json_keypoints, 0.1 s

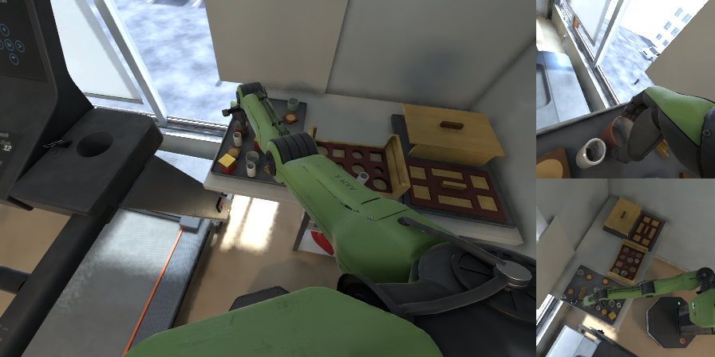R 753 -80 54, 0 0 -100, 99 16 0, 50, tips 15 13 125, 24 78 125, 6 78 125, -10 40 65. Base. Camera 117 -18 650, 52 -14 -84, -26 -97 0
{"arm": {"points": [753.3, -79.5, 174.4, 719.1, -85.2, 54.3, 787.8, -74.4, 54.4], "thumb": [15.1, 13.4, 124.6], "index": [23.8, 77.9, 125.2], "middle": [6.2, 77.9, 125.3], "ring": [-10.0, 40.4, 64.6]}, "base": [0.0, 0.0, 0.000]}

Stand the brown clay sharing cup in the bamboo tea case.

{"arm": {"points": [753.4, -79.7, 180.8, 727.0, -84.1, 60.7, 780.0, -75.7, 60.8], "thumb": [16.1, 31.3, 121.6], "index": [22.7, 69.0, 124.3], "middle": [6.2, 68.8, 123.4], "ring": [-10.0, 40.3, 61.7]}, "base": [0.2, 0.0, 0.001]}
